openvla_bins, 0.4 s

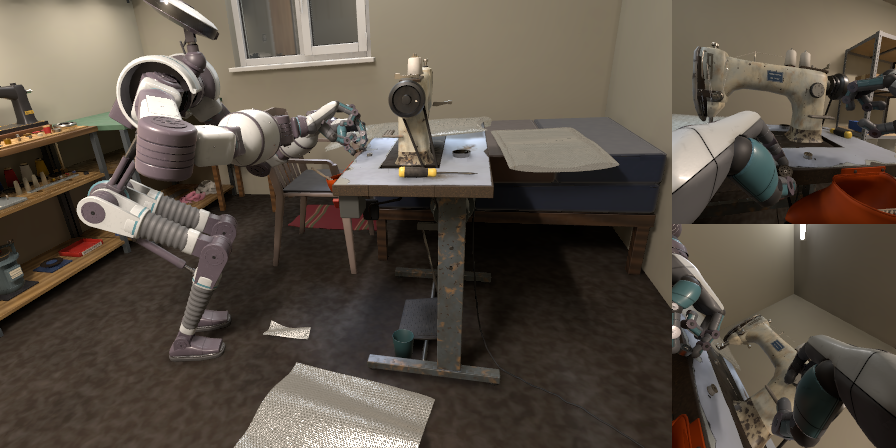R 67 -294 1372, 90 39 18, 38 -92 13, 13, tips 24 35 134, 26 82 135, 9 55 93. L 79 -274 1577, 24 86 -44, -85 41 33, 8, tips 23 -36 153, 24 -74 154, 9 -56 79. Base. Camera 1132, -8 -92 -39

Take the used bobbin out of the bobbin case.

128 128 128 128 128 128 27 128 128 128 128 128 128 128 128 128 128 127 128 128 128 128 0 128 128 128 128 128 128 128 128 128 128 128 128
